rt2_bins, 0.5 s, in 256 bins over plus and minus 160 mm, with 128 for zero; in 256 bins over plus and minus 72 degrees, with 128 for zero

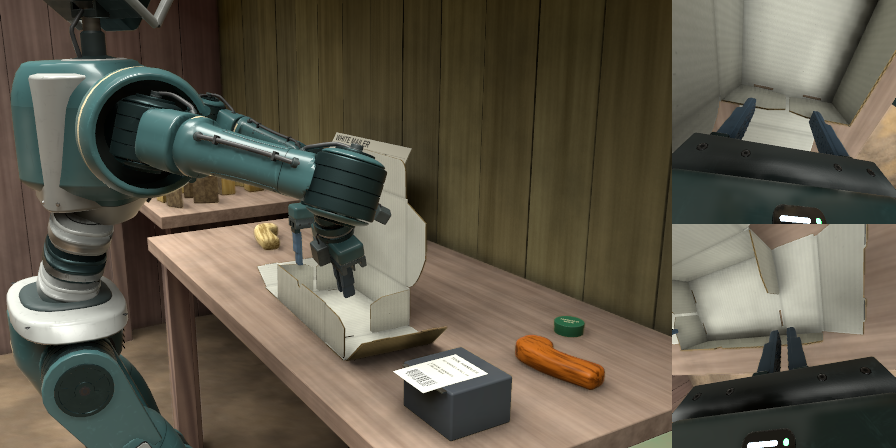R 391 -168 119, 28 24 -93, -1 -97 -26, 10. L 484 126 85, 2 -1 -100, -100 9 -2, 76. Base. Camera -193 -1217 543, 46 85 -25, 88 -48 -1

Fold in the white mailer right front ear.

0 82 112 93 130 137 129 249 128 128 128 128 128 128 78 128 128 128
